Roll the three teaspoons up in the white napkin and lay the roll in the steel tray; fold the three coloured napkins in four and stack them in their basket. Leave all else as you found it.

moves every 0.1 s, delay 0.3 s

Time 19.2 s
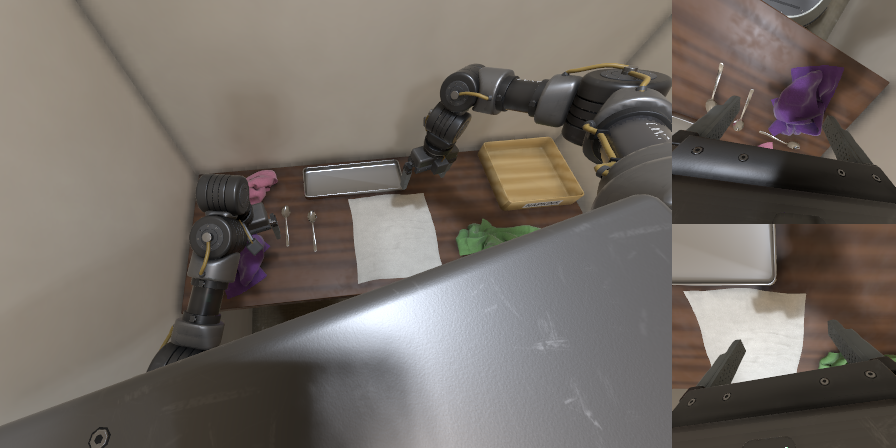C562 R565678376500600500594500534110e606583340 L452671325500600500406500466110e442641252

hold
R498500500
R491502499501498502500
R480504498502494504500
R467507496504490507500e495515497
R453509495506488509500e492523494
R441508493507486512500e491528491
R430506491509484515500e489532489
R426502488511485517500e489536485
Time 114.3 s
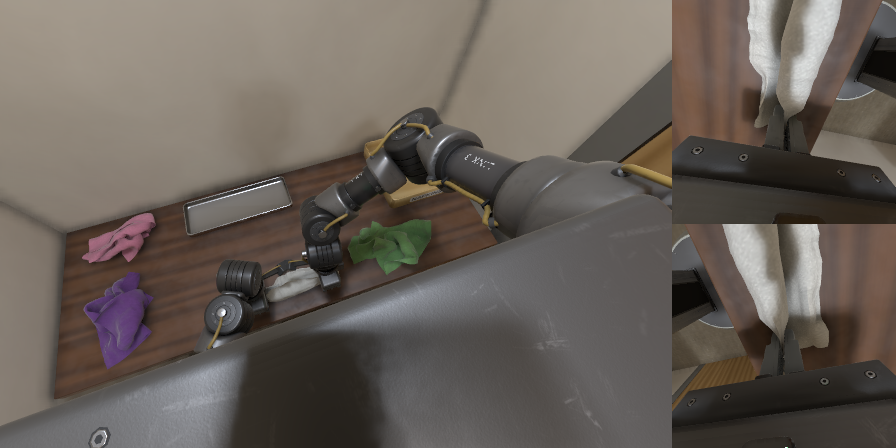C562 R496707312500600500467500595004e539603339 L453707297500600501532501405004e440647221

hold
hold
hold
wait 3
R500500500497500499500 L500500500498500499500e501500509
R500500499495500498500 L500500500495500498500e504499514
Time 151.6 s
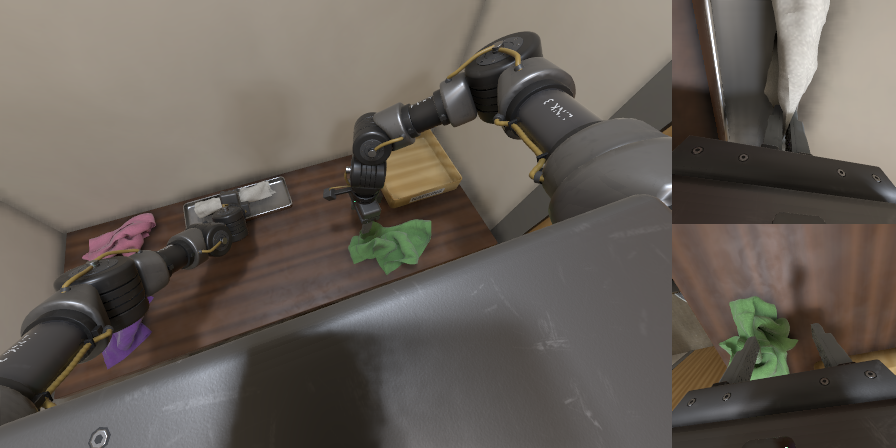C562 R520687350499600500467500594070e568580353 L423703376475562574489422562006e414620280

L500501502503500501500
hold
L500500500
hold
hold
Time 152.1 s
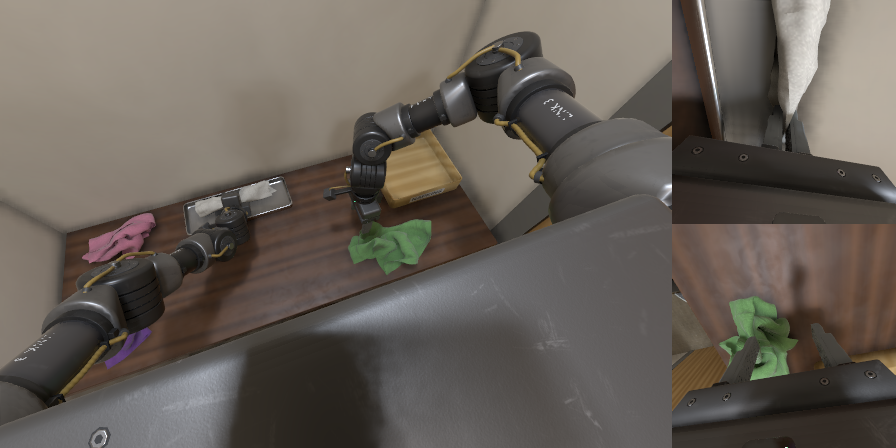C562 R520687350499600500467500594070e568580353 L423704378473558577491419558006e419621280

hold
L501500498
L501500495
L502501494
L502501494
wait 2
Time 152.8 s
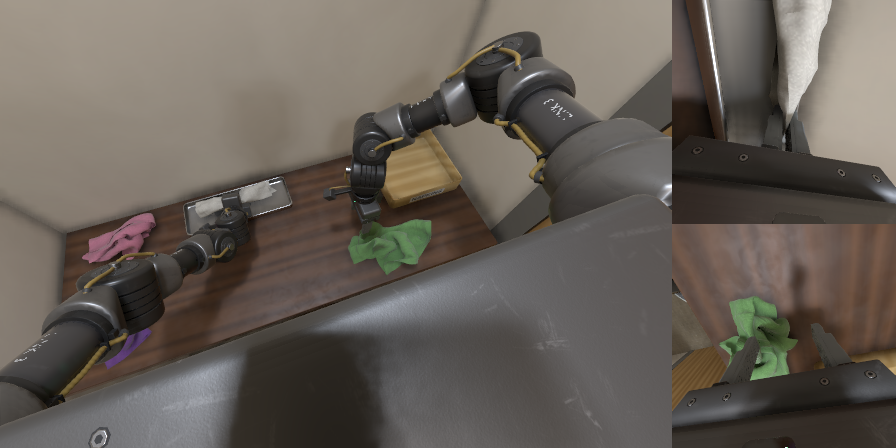C562 R520687350499600500467500594070e568580353 L423704377473558577491419558006e418622279

L500500500
hold
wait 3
L500496502500500499520
L499493505
hold
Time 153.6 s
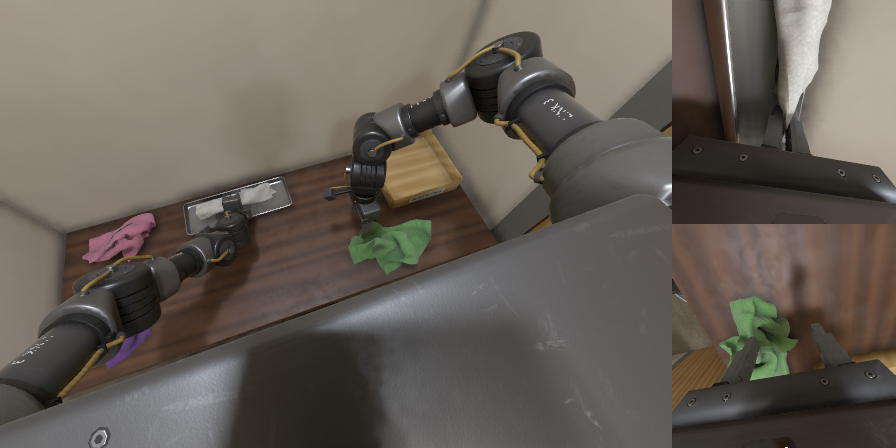C562 R520687350499600500467500594070e568580353 L424705375473558577491419558006e417622279

L500498501
hold
hold
hold
L501498497
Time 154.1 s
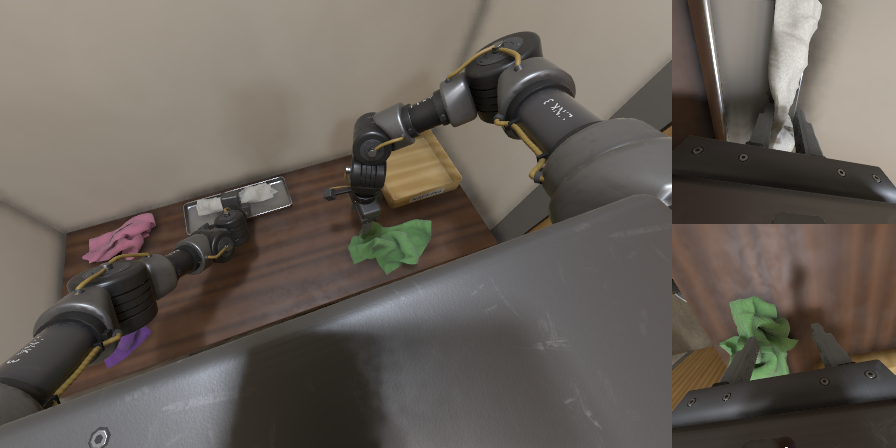C562 R520687350499600500467500594070e568580353 L423703377474558577490419558026e416621279

L502495493
L503492488
L504490485
L505489483e478495494
L505489483
L505488484
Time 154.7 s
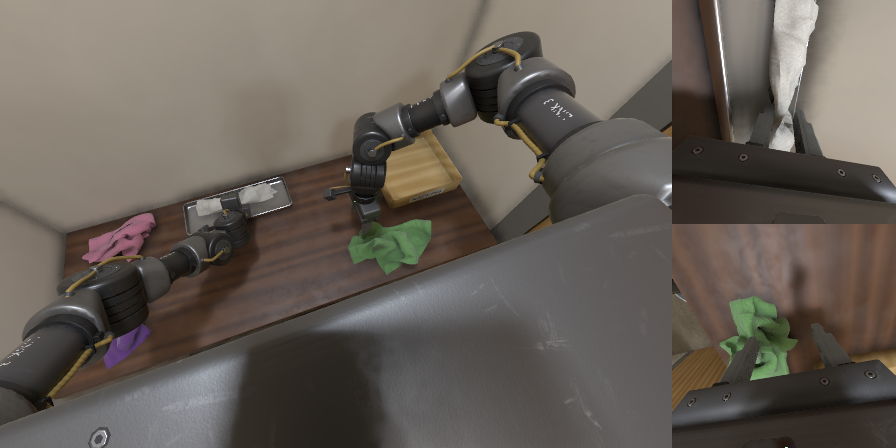C562 R520687350499600500467500594070e568580353 L424701373474558577490419558026e409620277

L505489483
L503488484
L502488483
L501487484
L501488485
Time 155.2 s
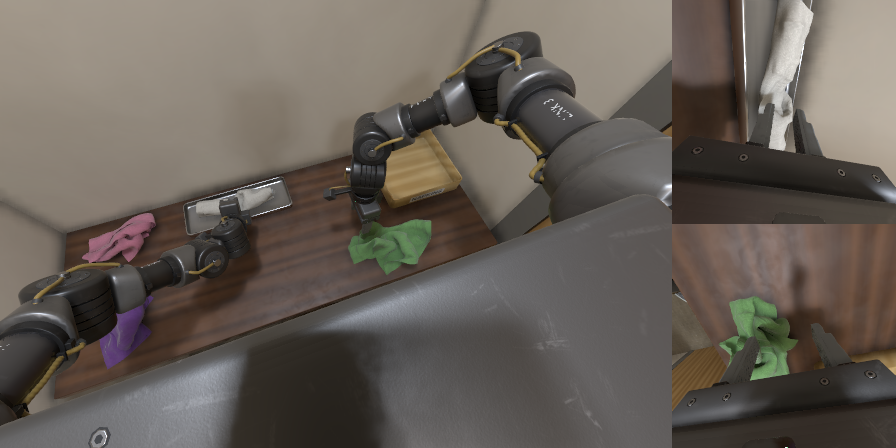C562 R520687350499600500467500594070e568580353 L427695364474558577490419558026e400618274

L500490488
L500493490
L500496495
hold
hold
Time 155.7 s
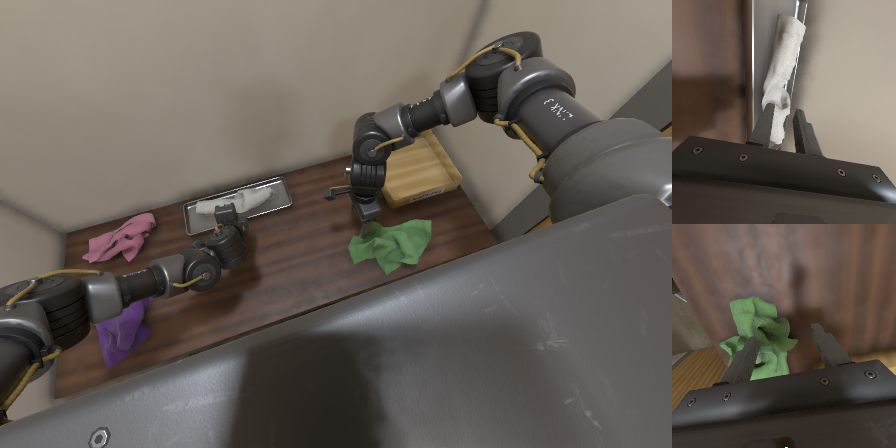C562 R520687350499600500467500594070e568580353 L427689357474558577490419558026e393616271

hold
L504501505497500499540
L508501510494499497540
L513501516489498495540
L515501520486498493540
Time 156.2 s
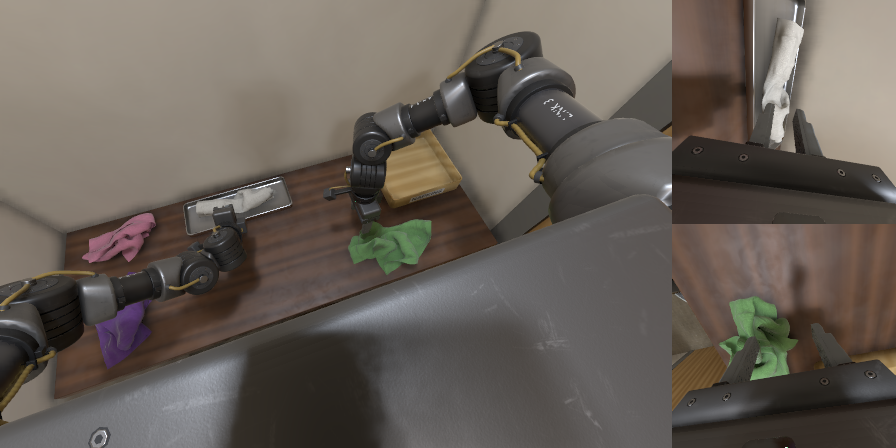C562 R520687350499600500467500594070e568580353 L428688357474559576490420559026e393616271

L516501522484498492540
L516501522484497492540
L517501521484497492527
L517500520484498493500
L514500516487498494500
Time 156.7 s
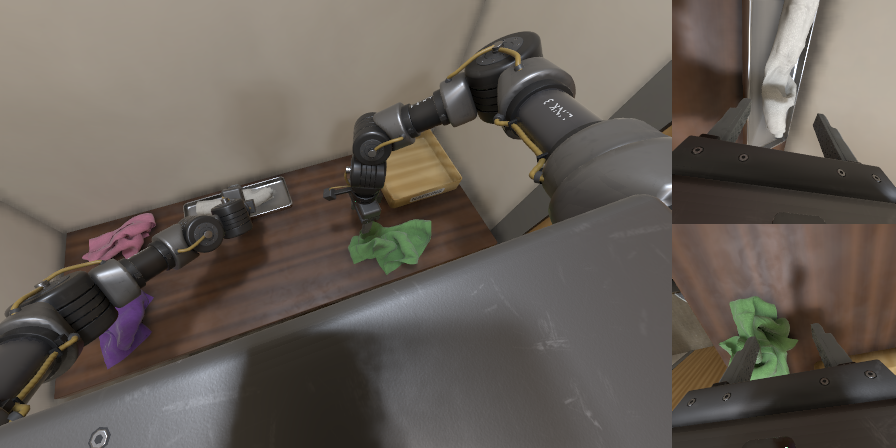C562 R520687350499600500467500594070e568580353 L435689367479578559479437575098e404620275

L511500512490499495500
L506501505
hold
hold
L499499500500499500500
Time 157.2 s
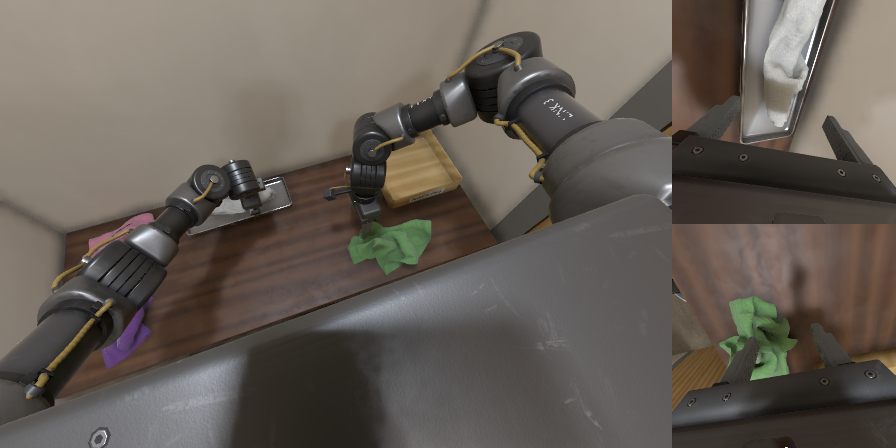C563 R520687349499600500467500594070e568580353 L441689374486590542472456585110e419616286

hold
L501500501500500500500
L500500500
R496498502500500500493 L496497499500500500493
R490493506502500501500 L488493498
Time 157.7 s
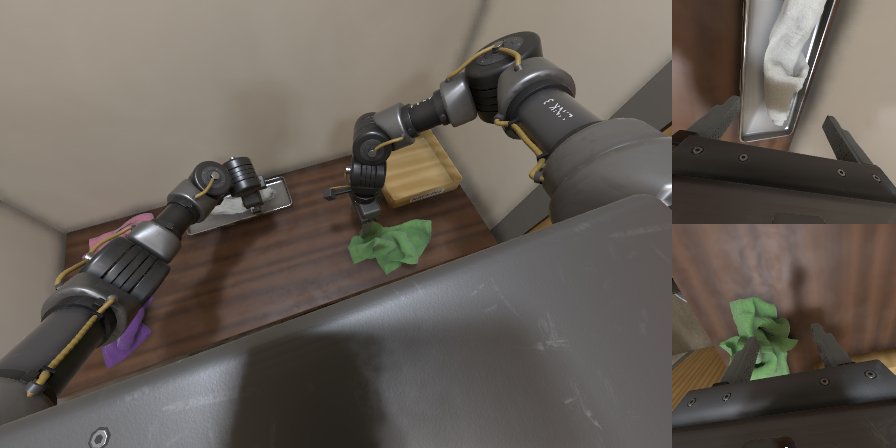C562 R520687350499600500467500594070e568580353 L441689374486590541471456585110e420616286

R480488512504500501493 L478489497501500500500
R472484517506500502493 L469485496501500500493
R465481521507500502493 L463482495502500500493
R464481521507500502493 L464481495502500500493e471496491
R463483521507500502493 L466483495501500501493
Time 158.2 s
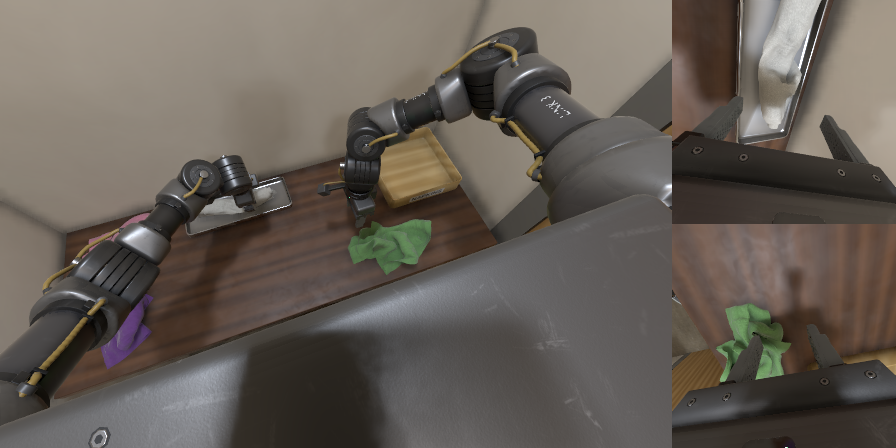C562 R512683354498600505467494594056e563578354 L433685373486590542471455585099e413616283

R462484521508500503493 L468483497501500501493
R462486520508500503493e468493498 L471486497501500501493
R461489520508500503493e468493497 L473487498501500500493
R459491520508501503493 L475488499501500500493
R459492519508501503493 L477490499501500500493
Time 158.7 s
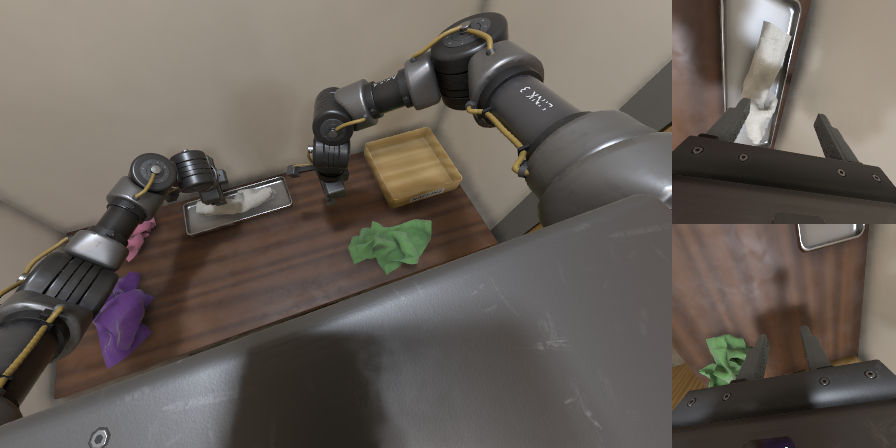C562 R494675365494598518468481593038e550573354 L416677371485588545472453584082e400614279

R459493518507500502493 L479491499500500500493
R459494518507500502493 L481491499500500500493
R458495517508500503493 L482491500500500500493
R458495516508500503493 L484493499500500500493
R457495515508500503493 L485494500500500500493
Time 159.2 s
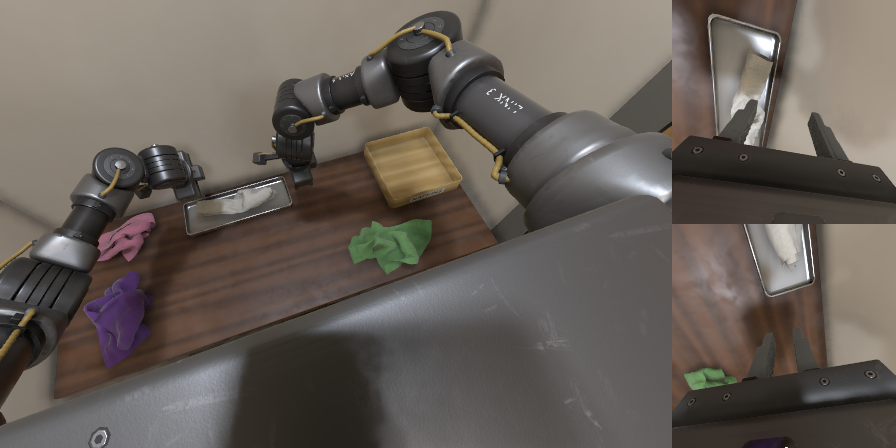C562 R472670375490595530469468590021e532573350 L405671371485588546472452583064e394611277

R457496515508500502495 L487496500500500500493
R462497513507500502497 L490497501500500500493
R470498510505500502497 L493498501500500500493
R481499506504500502500 L496498501500500500493
L499499501500500500493
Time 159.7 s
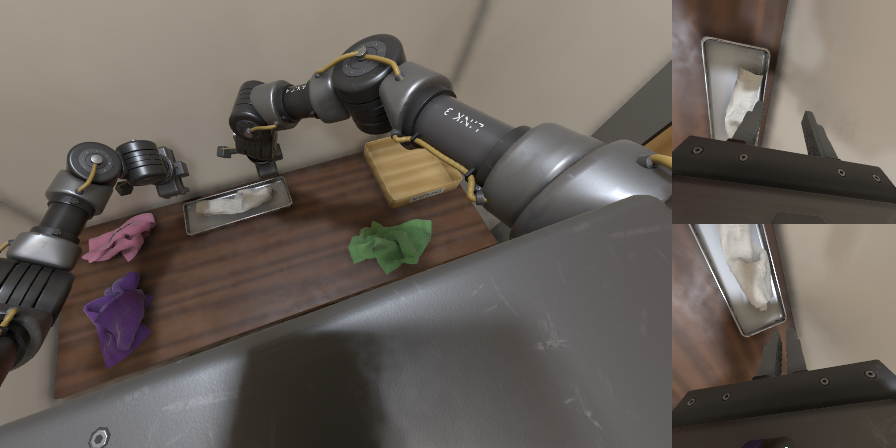C562 R451668383486590542471456585004e513576340 L398668371485588546472452583047e390609276

R499500501 L501499500500500501493
L501499500500500501493
L501500500500500500493
L500500500500500500493
L500501500500500500493
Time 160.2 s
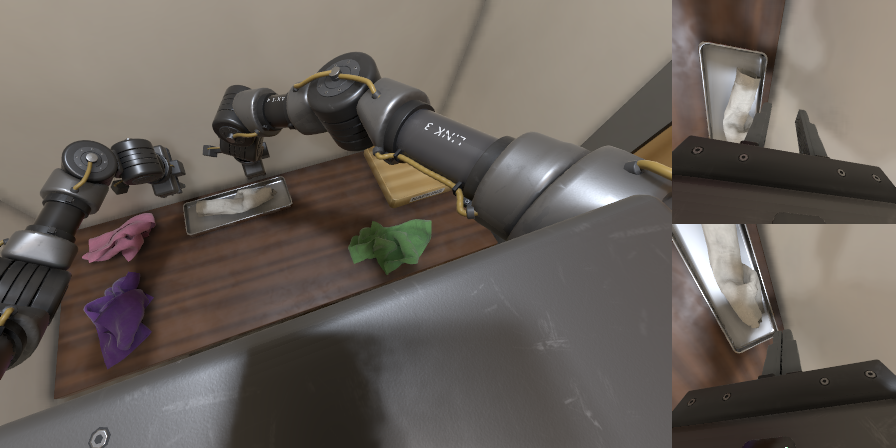C562 R446668385485588545472452583000e508577336 L397668371484588546472452583029e390609276

R500504500e498502499 L500504500500500500493e500504500
R501511500e498509499 L501511500500500500493e500511500
R500520500e499518499 L501519499500500500494e500519500
R500526500e499525499 L500526500500500500496e501524500
R500528500e499527498 L499529500500500500497e501525500
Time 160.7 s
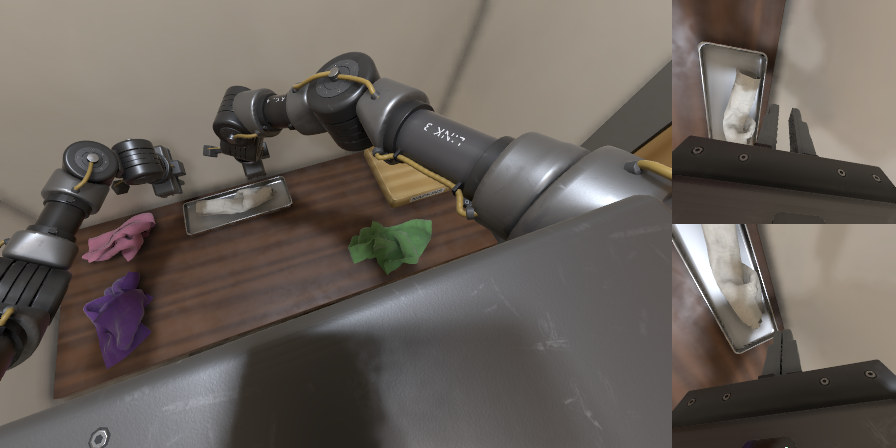C562 R446669384484588545472452583000e508577336 L397668371485588546472452583012e390609277

R500525500e499525499 L500526500e501523500
R500521500e500522500 L500521500e500521500
R500520500e500521500 L501519500e500521500
R501522500e500522500 L500521499e500522500
R500522500e500521500 L500521500e500522500
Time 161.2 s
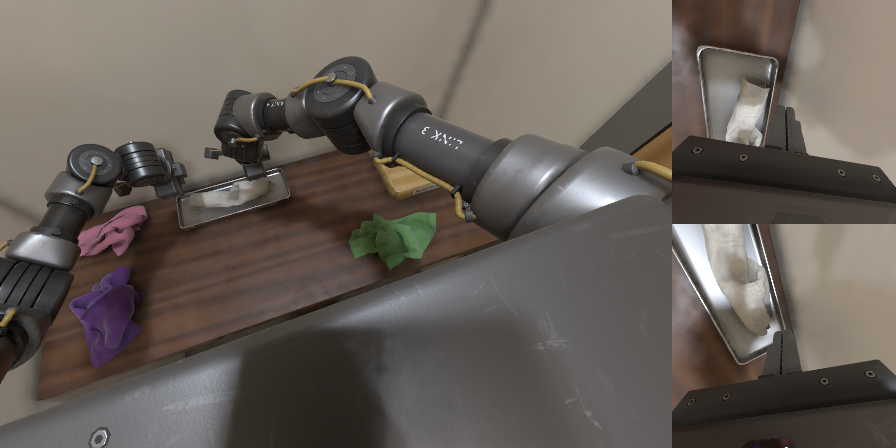C562 R446670384485588545472452583000e508578335 L397670371485588546472452583000e390609276

R500521500e500521500 L500521500e500521500
R500518500e500519501 L500519500e500520501
R501513499e502515503 L500514500e499519501
L500506500
R500501500
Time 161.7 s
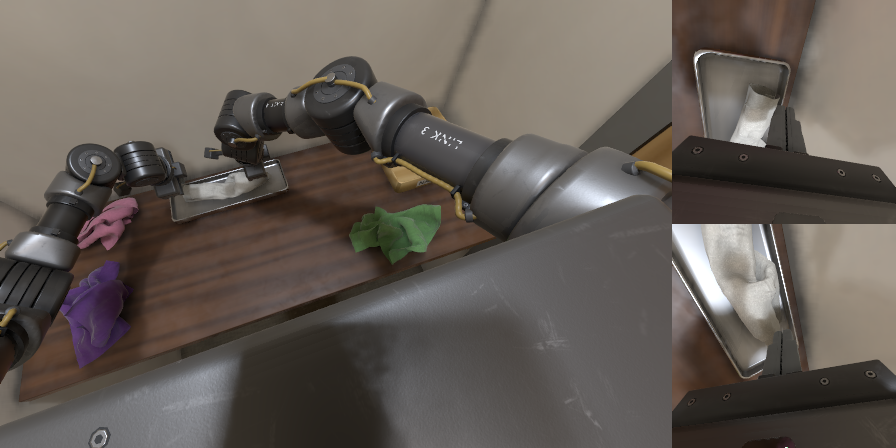C562 R446670384485588545472452583000e508578335 L397670371485588545472452583000e390609276

hold
hold
hold
hold
R500503500 L500503500
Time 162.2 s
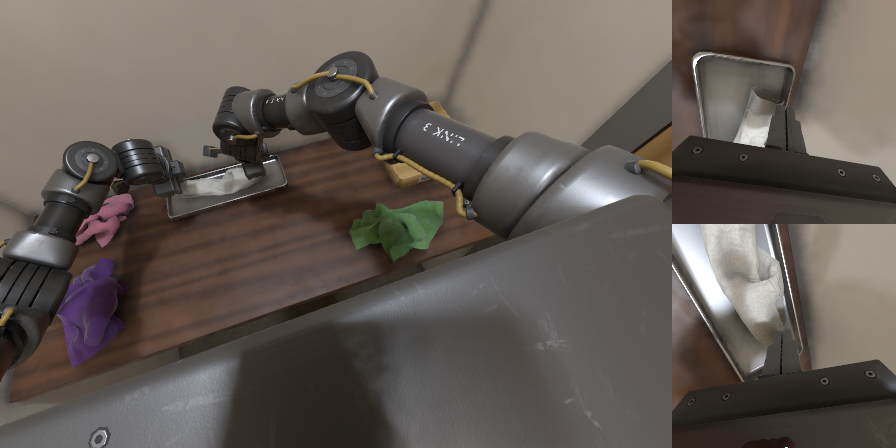C562 R446668384484588545472452583000e508577336 L397668371485588546472452583000e390609276

R500507501 L500507500
R500512501 L500512500
R500515501 L499515501500499500500
R500516501 L499516501
R500516501500499500500 L500516501
R500513501 L500513500
